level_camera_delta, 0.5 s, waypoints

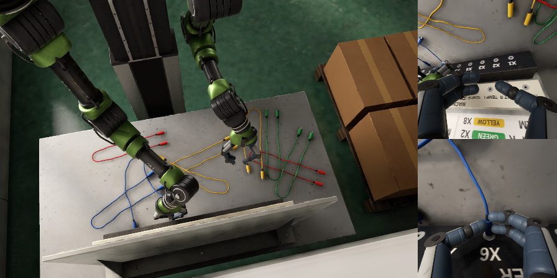R -139 1269 199, 3 99 -15, 96 1 27, 3, tips 0 -9 126, 12 10 130, -12 13 131. L 107 1091 354, -8 85 -53, 99 0 -15, 24, tips 0 21 129, 12 -20 131, -12 -20 131. Base. Camera 2153, 0 93 38, 100 0 0

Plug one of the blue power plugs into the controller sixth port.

R504496489499500500497t500514490i500488492m500484490 L500500500500500500501t500500500i500500500m500500500 B500500500
